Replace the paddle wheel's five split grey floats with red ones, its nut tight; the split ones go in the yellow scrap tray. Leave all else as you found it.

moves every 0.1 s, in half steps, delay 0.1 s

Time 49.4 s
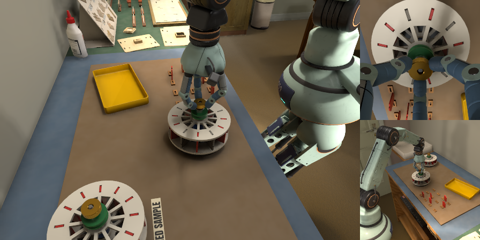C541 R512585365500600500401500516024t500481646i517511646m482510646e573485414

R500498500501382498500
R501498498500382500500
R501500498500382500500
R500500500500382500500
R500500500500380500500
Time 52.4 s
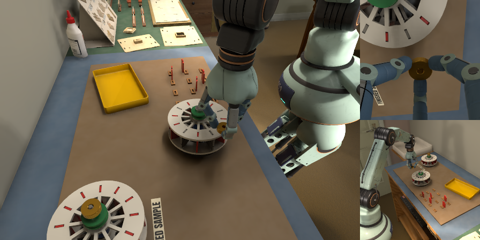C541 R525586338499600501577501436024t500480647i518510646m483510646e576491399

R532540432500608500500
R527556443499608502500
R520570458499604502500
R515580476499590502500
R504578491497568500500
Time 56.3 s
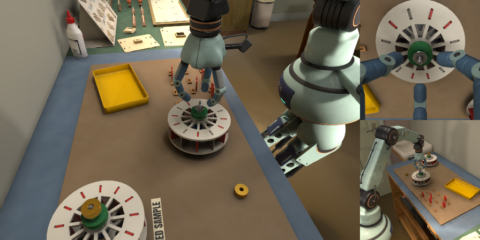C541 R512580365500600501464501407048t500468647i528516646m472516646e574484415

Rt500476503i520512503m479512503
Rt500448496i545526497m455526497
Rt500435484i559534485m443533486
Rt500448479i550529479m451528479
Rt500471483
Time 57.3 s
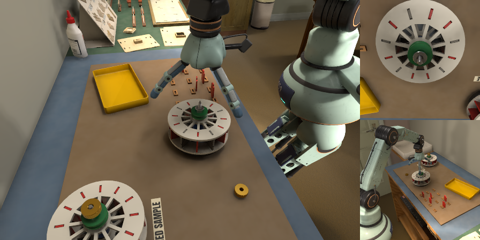C541 R512580365500600501464501407142t500392628i596555629m406555629e574484415

R500514500t500505505i490494507m505497504
R500530500
R500556497t500506505i496498503m505497503
R500578497t500505503i498499501
R500574497m504498502
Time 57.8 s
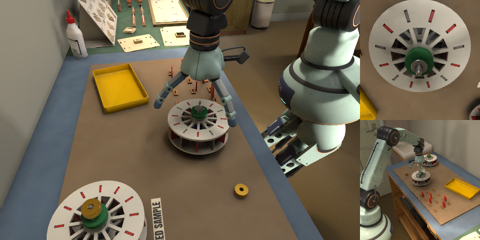C541 R512592364500600501464501407142t500400634i587550635m413551634e570487412

R500550500t500503502i498499501m501499501
R502526501t500500501m501499501
Rt500502501i494497504m505497504
R500500500t500499500i500499500m501500501
Ri501500499
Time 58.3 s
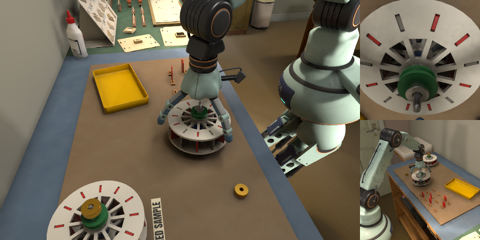C541 R512599364500600501464501407142t500402636i583548638m416548637e568490411

R500500500498502499500t500502502i498499502m503499502
Rt500506504m505497504
R500500500500500500500t500506504
Rt500505503i496498503m504497503
Rt500504503i496498503m504497503
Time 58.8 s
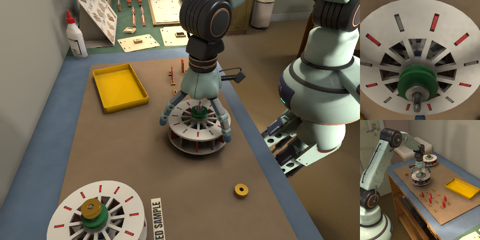C541 R512599364501600500464500407142t500407640i581547640m420546640e568490411

Rt500504503i496498503m504498503
Ri496498503m503498503
Rt500504503i496498503m503498503
Rt500499499i496497503m500500499
Ri496497503m500500499
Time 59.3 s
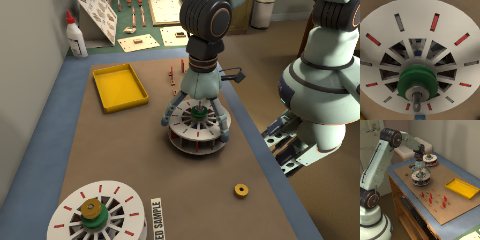C541 R512598364501600500464500407142t500411643i575544644m423545643e568490411

Ri495497503
Rt500505502i495497502m507496504
Rt500511505i488493504m514492507
Rt500516506i481489506m521488508
Ri481489506
R500496500
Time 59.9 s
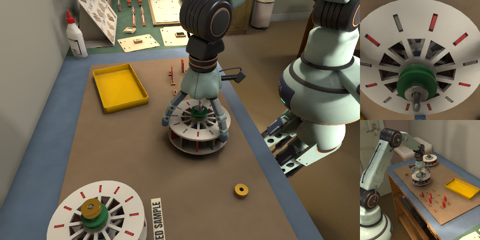C541 R512598364501600500464500407142t500412643i572541645m425544643e568490411

R500488500m519488507
R500474500
R500460500
R500444500
R500430500
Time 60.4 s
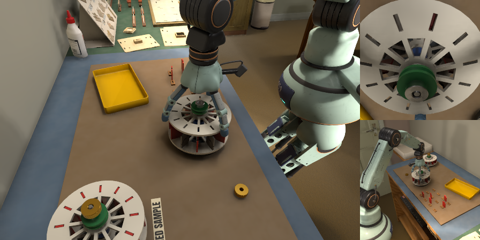C541 R512592364501600500464500407142t500412643i572541645m425544643e571486413

R504428491
R511438478
R519458460
R525480444i480490506m518488507
R532500432
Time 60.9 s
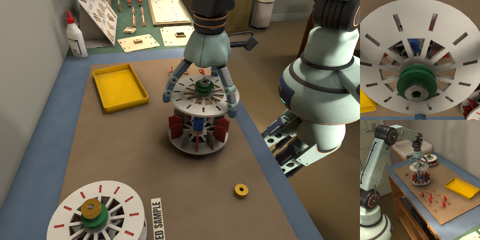C541 R515576358501600500464500407142t500412643i572541645m425544643e575484412

R536512423
R539518422
R540520420
R538520424
R539522422
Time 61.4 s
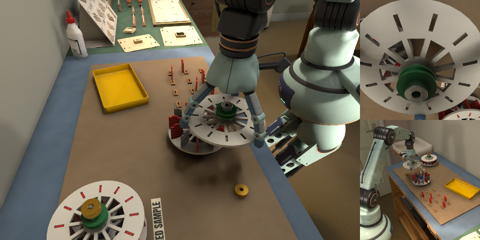C541 R526580338501600501464501407142t500412643i571542646m425544643e577490400

R533534430
R528548444
R519566460497500500500
R511578478
R504582491t500513505i481488506
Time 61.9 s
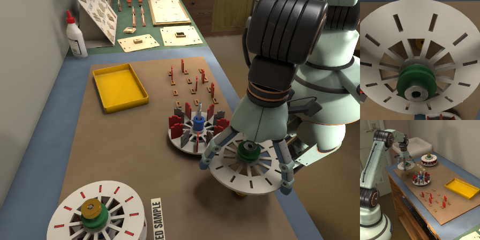C541 R533593322501600500464500407142t500412643i571542646m425544643e576499389

R501582498
R500570503
R500550503
R500532500
R500520500
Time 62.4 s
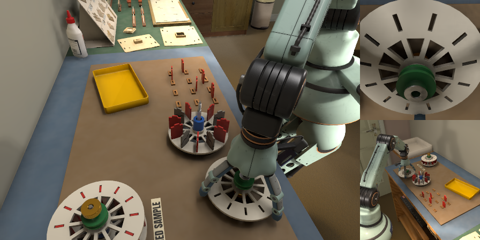C541 R534611322501600500464500407142t500412643i571541646m424543643e573506385

hold
hold
R500502500
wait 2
Rt500510504i485492505m513492506
Rt500503501i495497502m504497502
Rt500499499i501501500m499501499
R500502500t500497498i503501499m498502498
Rt500495497i504502498m496503497
Rt500489491i515509488m488507490
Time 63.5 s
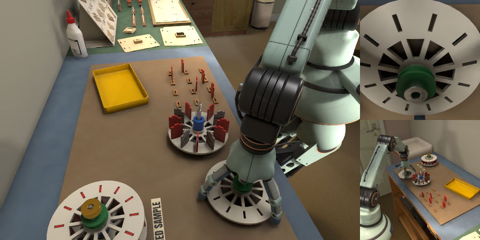C541 R534613322501600500464500407142t500409641i574542645m422545642e573506385

Rt500492494i513508490m490506492
R500500500t500496497i509505493m496503497
Ri502501498m501500500
Rt500501501
R500498500
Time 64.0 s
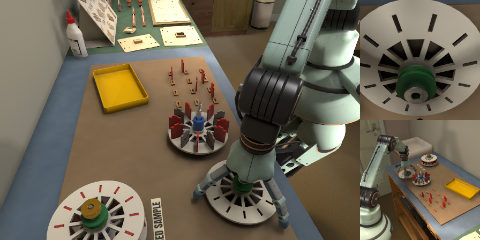C541 R534613322501600500464500407142t500401635i586549636m415549636e573506385

R500486500
R500472500
R500450500
R500436500
R500444500
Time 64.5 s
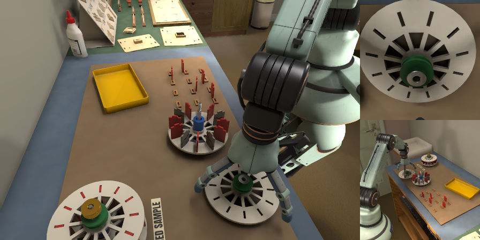C541 R534603322500600499464499407142t500401636i585549636m415549636e575501387

R500464500
R498482499
hold
R500500500
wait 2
Rt500503502i498499502m502499502
